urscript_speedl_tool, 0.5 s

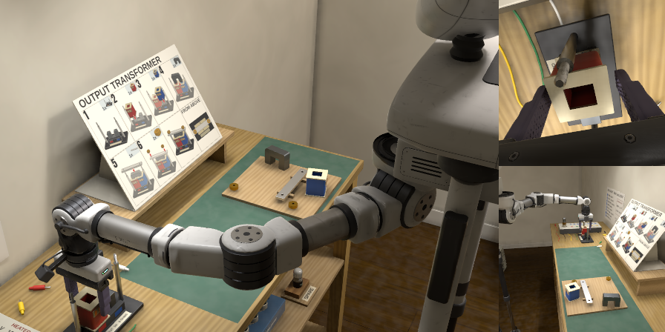R -332 932 975, 0 100 -1, -88 0 47, 72. Base. Camera 1016, 0 52 85, 100 0 0

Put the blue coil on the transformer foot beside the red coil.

speedl(in_tool([-0.009, -0.004, -0.074, 0.00, 0.00, 0.00]), a=5)
rq_move(89)
set_base([0.000, 0.000, 0.000])
